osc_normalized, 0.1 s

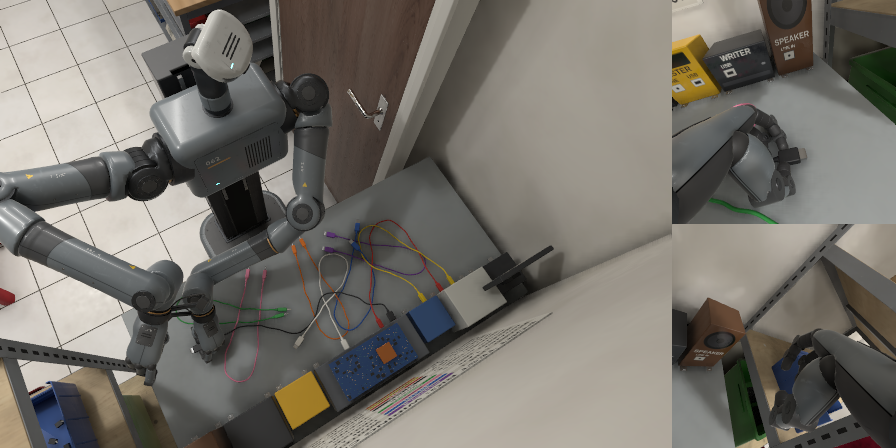R 447 -397 282, 11 -30 -95, 69 -66 29, 16, tips 17 24 108, 26 69 109, 6 44 75, -13 40 67. L 417 -332 -1, -5 -38 -92, -99 -9 9, 5, tips 17 -30 107, 25 -60 109, 6 -44 70, -13 -40 62. Base. Camera 674 -149 1342, -26 25 -93, 53 84 7

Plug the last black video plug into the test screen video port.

[0.000, 0.000, 0.000, 0.000, 0.000, 0.000, 0.67, 0.000, 0.000, 0.000, 0.000, 0.000, 0.000, 0.000, 0.000, 0.000, 0.000, 0.000, 0.000, 0.000, 0.000, 0.000, 0.000, 0.000, 0.000, 1.00, 0.000, 0.000, 0.000, 0.000, 0.006, -0.007, 0.000, 0.000, 0.000, 0.000, 0.000, 0.000, 0.000, 0.000, 0.000]
